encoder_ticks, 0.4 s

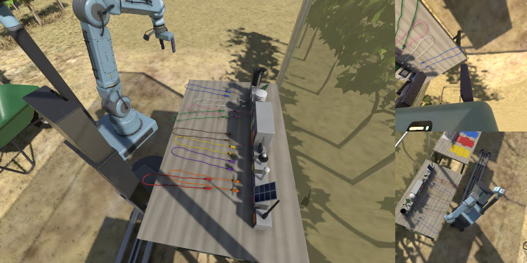R joints -8 8 -10 102 -22 83 -26, 470 -2 340, 0 0 -100, 0 100 0, 72. Torso joints 520. Camera -254 -769 812, 50 39 -77, 56 -83 -6
1952,2138,1935,3213,1794,2989,1756,72,520

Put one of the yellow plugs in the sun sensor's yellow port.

1952,2138,1935,3213,1794,2989,1756,72,520
